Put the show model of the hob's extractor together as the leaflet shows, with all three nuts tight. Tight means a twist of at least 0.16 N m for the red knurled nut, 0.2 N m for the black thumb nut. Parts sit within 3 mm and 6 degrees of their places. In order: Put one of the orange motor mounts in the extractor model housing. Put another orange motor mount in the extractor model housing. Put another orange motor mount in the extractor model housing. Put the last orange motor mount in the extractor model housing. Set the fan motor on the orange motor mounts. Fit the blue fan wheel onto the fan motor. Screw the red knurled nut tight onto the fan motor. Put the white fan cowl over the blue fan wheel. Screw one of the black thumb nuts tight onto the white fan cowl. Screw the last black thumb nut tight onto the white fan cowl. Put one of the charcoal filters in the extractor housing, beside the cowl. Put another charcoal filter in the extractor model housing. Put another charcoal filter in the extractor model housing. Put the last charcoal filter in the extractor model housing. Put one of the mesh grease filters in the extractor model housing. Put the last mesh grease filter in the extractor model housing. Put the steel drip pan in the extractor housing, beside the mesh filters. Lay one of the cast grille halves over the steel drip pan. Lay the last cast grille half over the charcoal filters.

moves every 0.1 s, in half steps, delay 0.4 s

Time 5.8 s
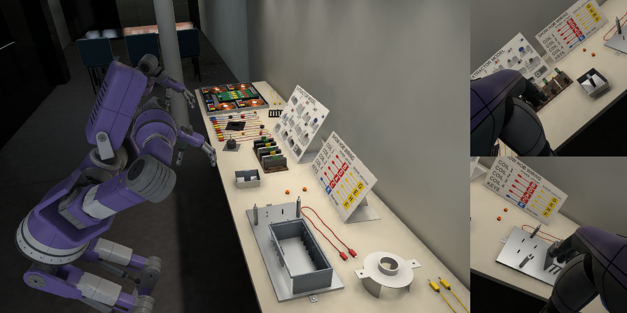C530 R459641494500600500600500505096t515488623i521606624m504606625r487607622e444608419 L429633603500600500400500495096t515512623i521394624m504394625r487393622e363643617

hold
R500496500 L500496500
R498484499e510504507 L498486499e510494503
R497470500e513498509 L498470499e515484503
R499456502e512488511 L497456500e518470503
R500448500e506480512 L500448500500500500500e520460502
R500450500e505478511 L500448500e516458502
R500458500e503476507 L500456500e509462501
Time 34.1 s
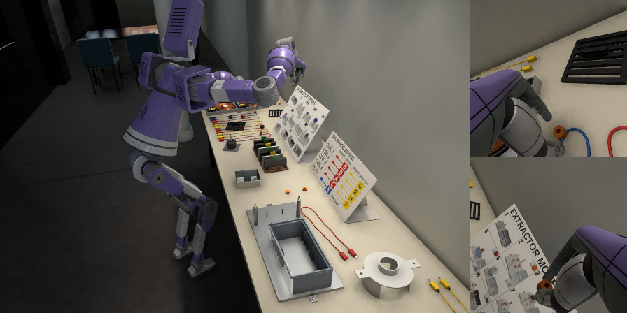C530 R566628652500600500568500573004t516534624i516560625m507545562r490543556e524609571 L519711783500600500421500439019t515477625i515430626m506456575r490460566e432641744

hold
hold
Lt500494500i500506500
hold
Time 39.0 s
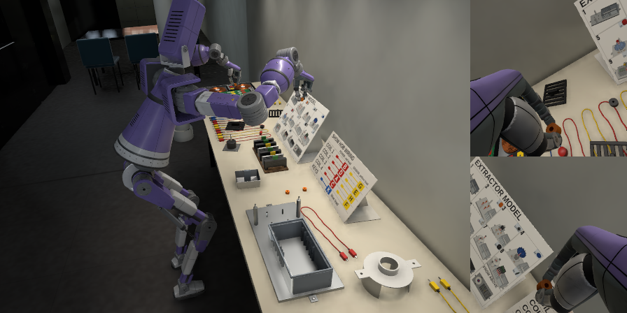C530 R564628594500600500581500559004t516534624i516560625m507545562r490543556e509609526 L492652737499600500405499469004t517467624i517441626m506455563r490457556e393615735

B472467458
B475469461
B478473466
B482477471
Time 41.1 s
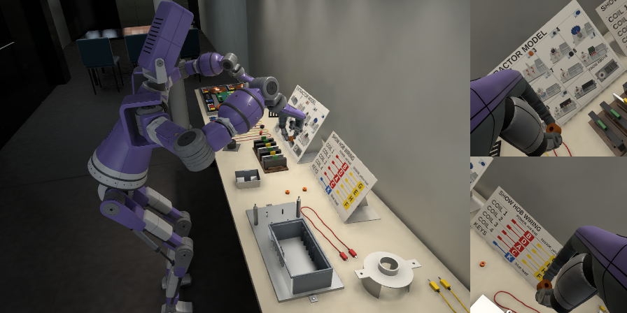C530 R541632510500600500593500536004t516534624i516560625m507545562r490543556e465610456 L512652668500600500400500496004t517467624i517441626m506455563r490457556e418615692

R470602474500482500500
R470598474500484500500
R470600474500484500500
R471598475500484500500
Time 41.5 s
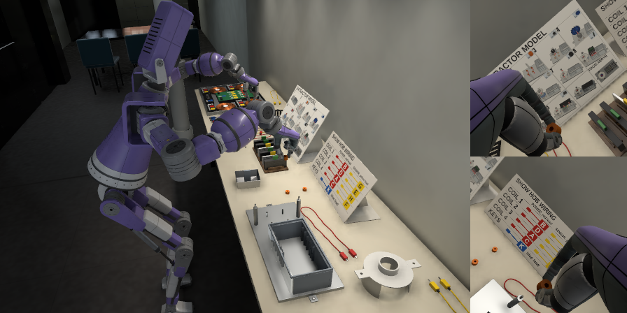C530 R535649506500600500589500546004t516534624i516560625m507545562r490543556e456614450 L512652668500600500400500496004t517467624i517441626m506455563r490457556e418615692

R470598476502486501500
R469600475502486501500
R471596475500486500500
R476596478500486500500
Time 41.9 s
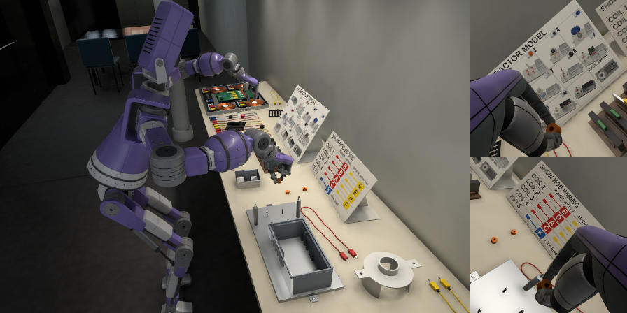C530 R529670500500600499583500556004t516534624i516560625m507545562r490543556e447616447 L512652668500600500400500496004t517467624i517441626m506455563r490457556e418615692

R482586484500486500500
R489566492500490500500t500515495i502484494
R495544497500494500500
R500522500
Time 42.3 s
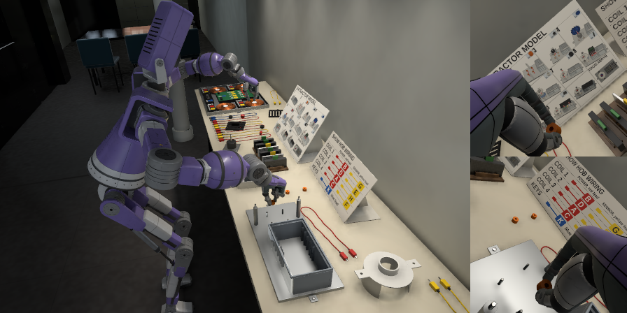C530 R523690495499600500576501564004t516534624i516560625m507545562r490543556e444618446 L512652668500600500400500496004t517467624i517441626m506455563r490457556e418615692

hold
hold
hold
R501500498501500498500
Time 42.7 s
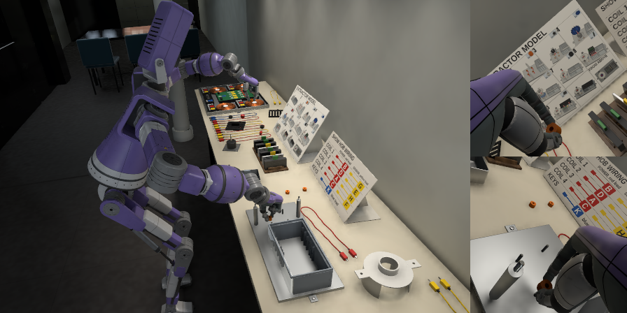C530 R520704493499600500571500570004t516534624i516560625m507545562r490543556e446621447 L512652668500600500400500496004t517467624i517441626m506455563r490457556e418615692

R504504498504498498500
R508506496506500499500
R507508497
R503510500
R502512501
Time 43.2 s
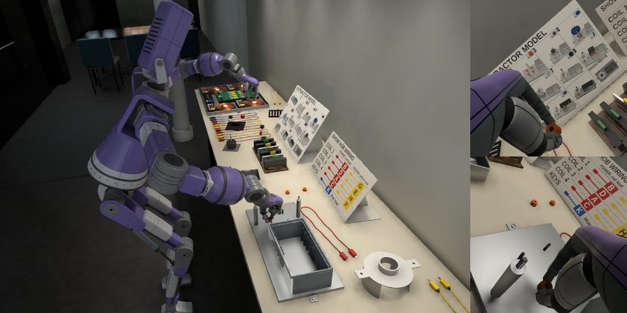C530 R521705493500600500571500570004t515534624i516560625m507545562r490543556e447622447 L512652668500600500400500496004t517467624i517441626m506455563r490457556e418615692

R500514500e508500503 Lt501484495
R500514500
R500518500
R500500500
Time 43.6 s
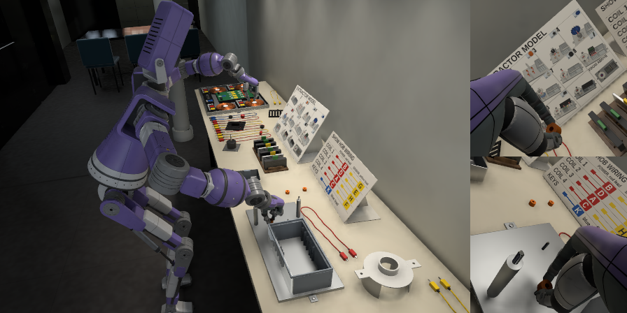C530 R522707493500600503571498570004t515534624i516560625m507545562r490543556e447623447 L512652668500600500400500496004t517467624i517441626m506455563r490457556e418615692

hold
hold
hold
hold
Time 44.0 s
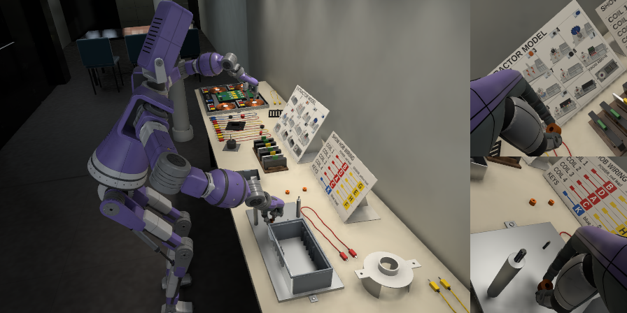C530 R522708493501600503571497570004t515533624i516559624m507545562r490543556e448623448 L512652668500600500400500496004t516467624i517441626m506455563r490457556e418614692

hold
R500502500
R500508500
R500512500
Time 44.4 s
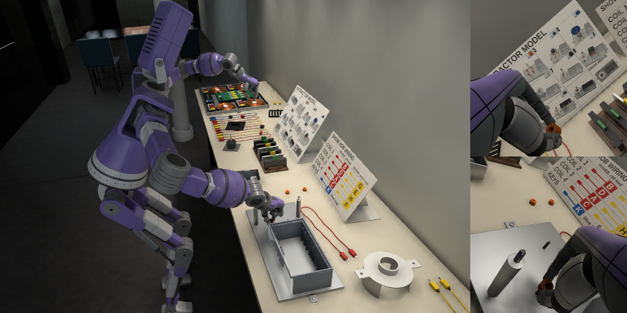C530 R522708493500600503571498570004t514534624i516559625m507545562r490543556e448622447 L512652668500600500400500496004t516467624i517441626m506455563r490457556e418614692

R501514498t503516495
R500514497502500501500
R498514499
R498514499
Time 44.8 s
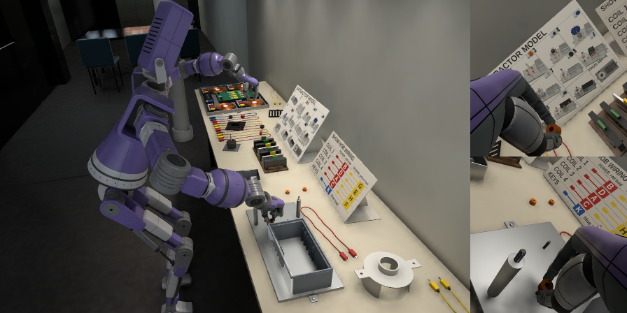C530 R522708493500600503571498570004t514534624i516560625m507545562r490543556e449623448 L512652668500600500400500496004t516467624i517441626m506455563r490457556e418614692

R498514499
R500512500
R500508500
hold
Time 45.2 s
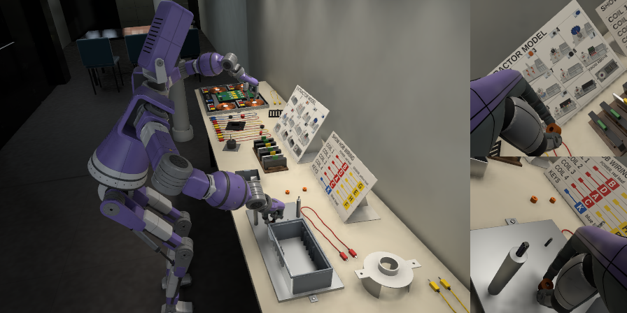C530 R522711493500600504571498570004t515534624i516560625m507545562r490543556e449624448 L512652668500600500400500496004t516467624i517441626m506455563r490457556e418614692

hold
Rt503513496i503485495
Rt501506498i501493498
Rt499500500i499500500
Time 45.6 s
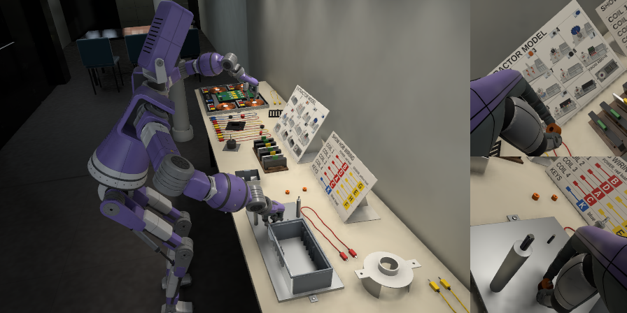C530 R522713493500600503571498570004t515534624i516560625m507545562r490543556e450625449 L512652668500600500400500496004t516467624i517441626m506455563r490457556e418614692

Rt499499500i499501500
Rt500498500i500501500
Rt500498500i500501500
Rt500496500i500503499
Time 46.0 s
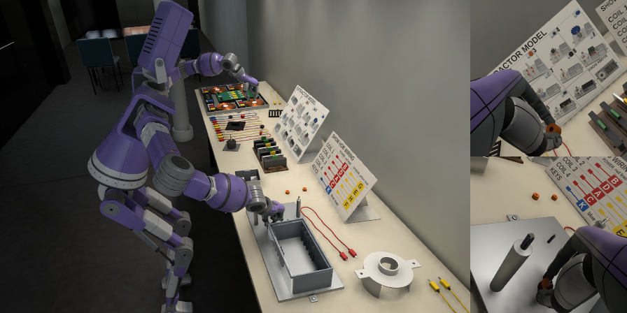C530 R522713493500600503571498570005t515534624i516561625m507545562r490543556e450625449 L512652668500600500400500496004t516467624i517441626m506455563r490457556e418614692

Rt500490500i500508499m500499505r500498504
Rt501489500i500506500m500499504r500497506
Rt501491500m500499508r500498507
Rt501494500m500499507r500499505
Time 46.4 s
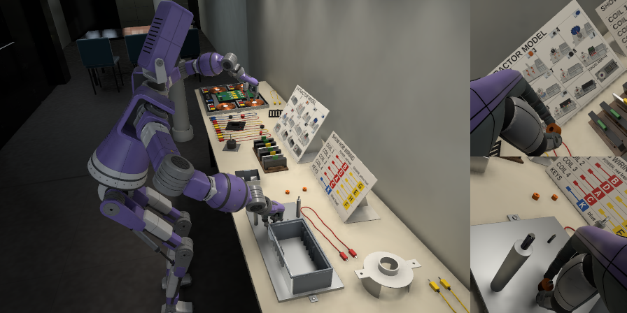C530 R522713493500600503571498570008t515532624i515564626m507545562r490543556e450625449 L512652668500600500400500496004t516467624i517441626m506455563r490457556e418614692

R500488500m500500506r500500504
R500470500t500499501m500500502
R505450513t500503501m500500502
R511438533t500504500
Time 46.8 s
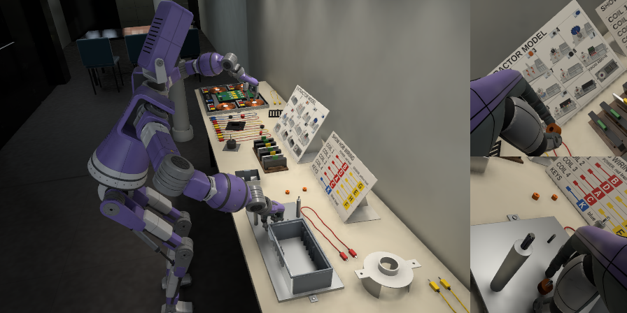C530 R522713493500600503571498570021t515522624i515570625m507544568r490540562e450625449 L512652668500600500400500496004t516467624i517441626m506455563r490457556e418614692

R522444555
R532460576498500499500
R536480592t499501500
R537490597
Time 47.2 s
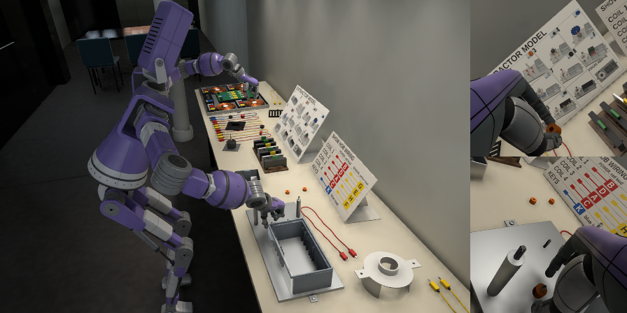C530 R522707494500600503571498570023t516519625i515570625m507543573r490540566e449623448 L512652668500600500400500496004t516467624i517441626m506455563r490457556e418614691

R538494598497500500500
R538496595
R538496595
R537496597
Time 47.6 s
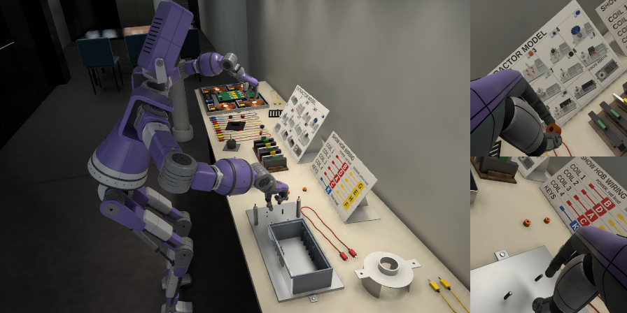C530 R528699507500600503571498570019t516523624i515570625m507543574r490540566e454624450 L512652668499600500400500496004t516467624i517441626m506455563r490457556e418614691

R535506589498500499500
R530516578e550520558
R521526554
R510528527
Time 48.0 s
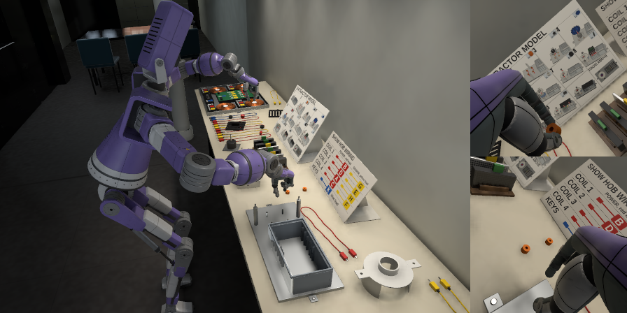C530 R536698527500600501571499570019t515523624i515570625m507543574r490540566e467630460 L512652668499600500400499496004t516467624i517441626m506455563r490457556e418614692

R501524506
hold
R500502500
hold
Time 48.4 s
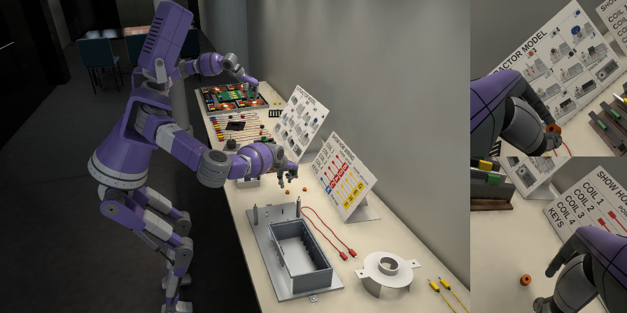C530 R542700543500600501571500570019t515523624i515570625m507543574r490540566e477635471 L512652668499600500400499496004t516467624i517441626m506455563r490457556e418614691

hold
R504508505
R507518515
R507528525497498500500
R509534529
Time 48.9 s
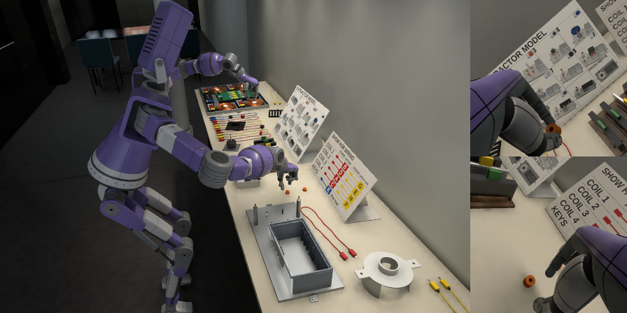C530 R542704544500600501571499570019t515523624i515570625m507543574r490540566e478636472 L512652668500600500400500496004t516467624i517441626m506455563r490457556e418614691

R507538525
R504536512
R502530504
R500526500
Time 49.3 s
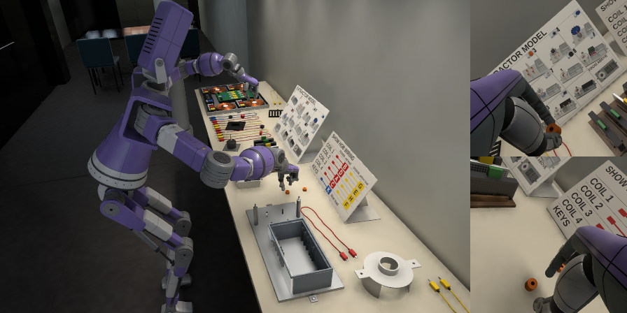C530 R543707546500600500571500570019t515523624i515570625m507543574r490540566e479638475 L512652668500600500400500496004t516467624i517441626m506455563r490457556e418614692

R500518500
hold
R500502500
hold
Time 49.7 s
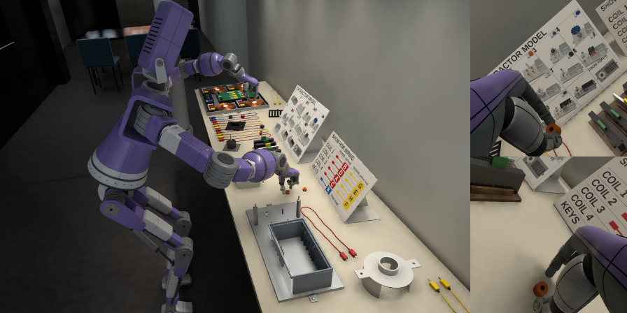C530 R545714550500600500571500571019t515523624i515570625m507543574r490540566e481642480 L512652668500600500400500496004t516467624i517441626m506455563r490457556e418614692

Rt500501500
Rt500505500i499496500
R499502502i500496500
Rt500505500i500495500
Rt500504500i500495500
Rt500504500i500495500
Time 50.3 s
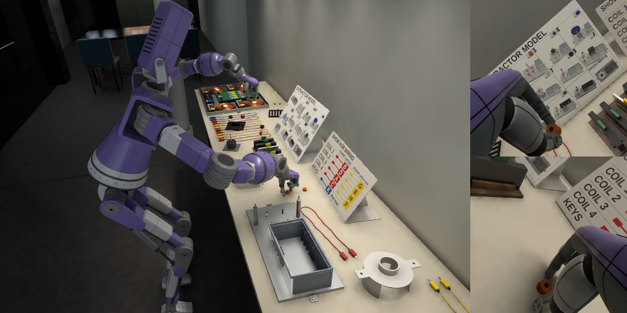C530 R544716550500600500571500571018t515523624i515570625m507543574r490540566e481643480 L512652668500600500400500496004t516467624i517441626m506455563r490457556e418614692

Rt500504500i501494500
Rt500504500i501494500
Rt500504500i501494500
Rt500504499i501494498
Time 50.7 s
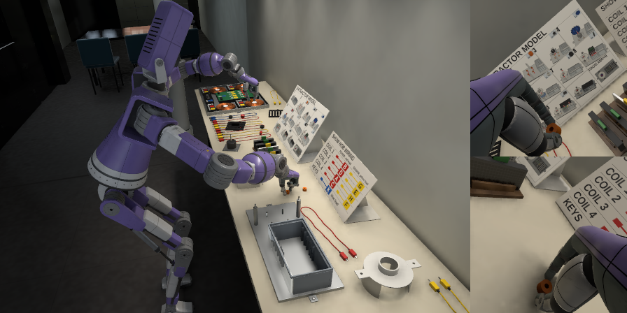C530 R544716550500600500571500571010t515529624i515566626m507543574r490540566e481643480 L512652668500600500400500496004t516467624i517441626m506455563r490457556e418614692

Rt501510496i502488495m500500497r500500498
Rt502517494i503483493r500500497
Rt502517494m500500497r500500497
R498488499i502485495m500500497r500500497
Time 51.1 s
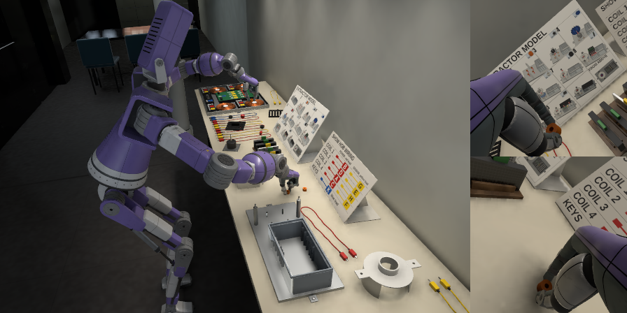C530 R545716550500600500571500571006t515532625i515562626m507543574r490540566e481643480 L512652668500600500400500496004t516467624i517441626m506455563r490457556e418614692

R498468496m500500497r500500497
R492442484500490500500t501512496i501488496m500500497r500500497
R482424467500480500500t501507498i501493498m500500497r500501497e490452456
R466434444500472500500m500500497r500501497
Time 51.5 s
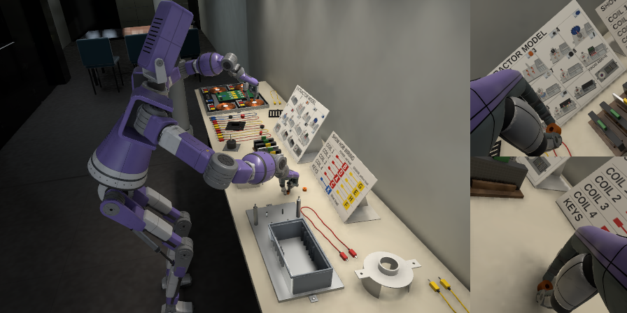C530 R544716550500600500571500571003t515533624i516560625m507543572r490540563e481643480 L512652668500600500400500496004t516467624i517441626m506455563r490457556e418614691

R452454422500468500500t501510497i501491497m500500497
R445480412500468503500t501511496i502489496m500500497r500501498
R442490405500468503500t501513496i502487495
R441496407502468501500t502515495i503485495m500501498r500501499
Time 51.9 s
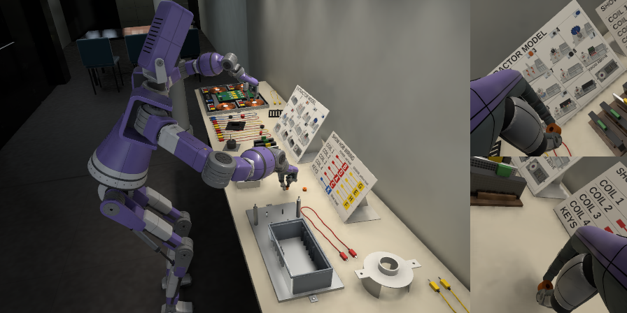C530 R542706547500600499566500575004t515533624i516560625m507544568r490541559e479638475 L512652668500600500400500496004t516467624i517441626m506455563r490457556e418614692

R441496407500468500500t502516495i503485495r500501499
R445504412499468502500
R452514422500468503500
R468526445502474501500
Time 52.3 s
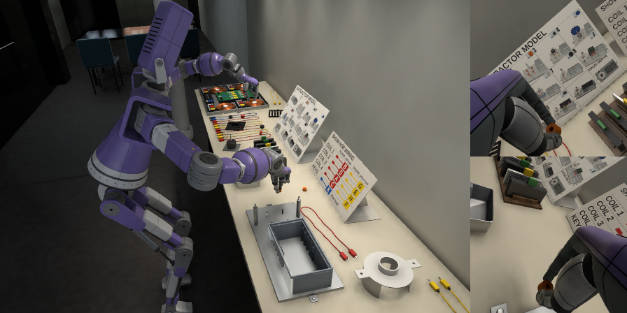C530 R532700530500600499548500588004t515533624i516560625m507544564r490542556e469631461 L512652668500600500400500496004t516467624i517441626m506455563r490457556e418614692

R484532471500482500500
R494526491499490502500t502514496
Rt501509498i500490497
Rt501505499i499494498
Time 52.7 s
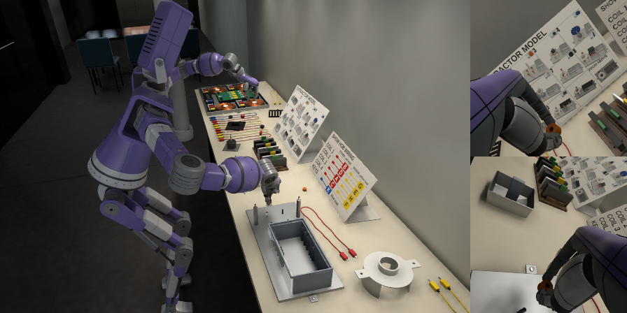C530 R521700512500600499527500596003t516534624i517560625m507545563r490543556e458627453 L512652668500600500400500496004t516467624i517441626m506455563r490457556e418614692

R500500500t501506498i500494498
Rr500500501
R501504498503500500500
R500508497506500499500
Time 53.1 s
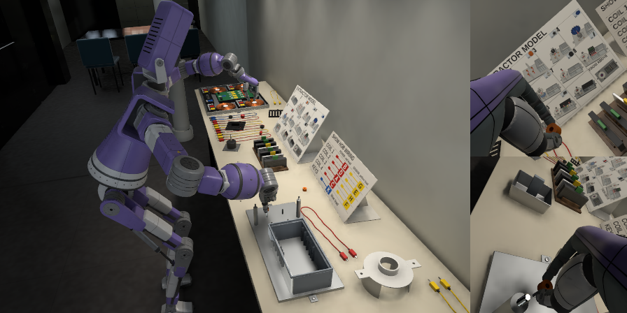C530 R519705509500600500519500598004t515534624i516560625m507545563r490543556e457629453 L512652668499600500400499496004t516467624i517441626m506455563r490457556e418614692

R500512497
R501512498
R500512500501500498500
R500512500
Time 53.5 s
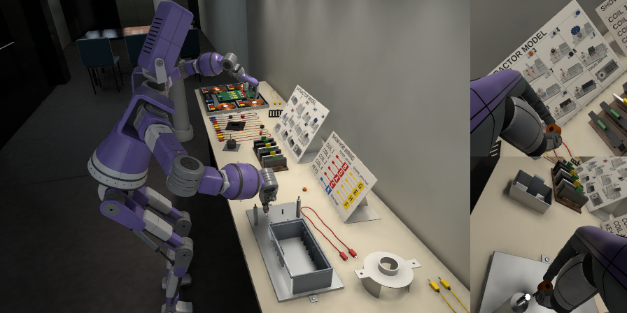C530 R519705509500600500519500598005t516533624i515561625m507545563r490543556e457629453 L512652668500600500400500496004t516467624i517441626m506455563r490457556e418614692

R498514499
R498514499
R498514499
R500512500t501507498i501491497
